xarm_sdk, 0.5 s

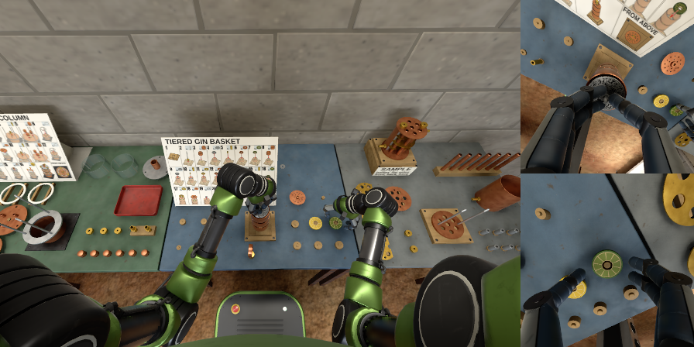R 429 -300 47, -1 -1 -100, -49 -87 2, 61, tips 0 -40 146, 12 38 147, -12 38 146. L 421 -3 187, -1 2 -100, 43 -90 -2, 3, tips 0 11 145, 12 -9 147, -12 -10 147. Base. Head 0 58. Camera 102 -1 912, 53 0 -85, 0 -100 0
right.set_servo_cartesian([428.5, -299.7, 47.0, 179.1, 0.1, -29.4])
right.set_gripper_position(408)
right.move_thumb(0.0, -39.7, 145.6)
right.move_index(11.5, 38.2, 146.5)
right.move_middle(-11.5, 37.6, 146.1)
left.set_servo_cartesian([420.9, -3.0, 186.6, -178.8, 0.2, 25.2])
left.set_gripper_position(20)
left.move_thumb(0.0, 10.6, 144.9)
left.move_index(11.5, -9.3, 146.8)
left.move_middle(-11.5, -9.5, 146.6)
base.move(0.0, 0.0, 0.0)
head.move(0.0, 58.0)

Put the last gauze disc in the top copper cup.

right.set_servo_cartesian([428.6, -299.6, 47.0, 179.1, 0.1, -29.4])
right.move_thumb(0.0, -39.3, 144.9)
right.move_index(11.5, 38.6, 146.6)
right.move_middle(-11.5, 38.0, 146.2)
left.set_servo_cartesian([419.9, 4.1, 208.8, -178.8, 0.2, 26.2])
left.set_gripper_position(90)
left.move_thumb(0.0, 16.2, 145.2)
left.move_index(11.5, -15.6, 147.1)
left.move_middle(-11.5, -15.8, 146.9)
base.move(0.1, -0.1, 0.0)
